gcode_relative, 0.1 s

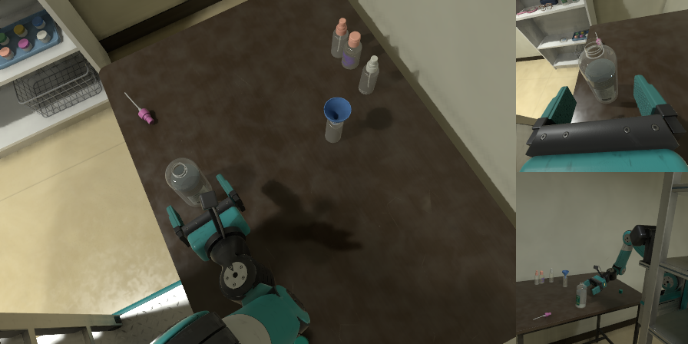R 550 245 104, -11 93 -34, 99 12 0, 94. Camera 621 -12 807, 6 34 -94, 90 -43 -10

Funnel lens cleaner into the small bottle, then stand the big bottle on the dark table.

G4 P0
